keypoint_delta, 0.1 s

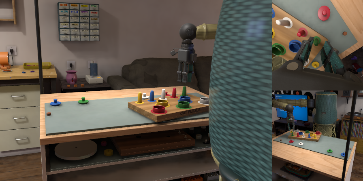R 254 253 1311, 0 100 -1, 67 1 75, 34. Camera 380, 1 24 97, 100 -2 0

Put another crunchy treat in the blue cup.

R509504552500501503500500503
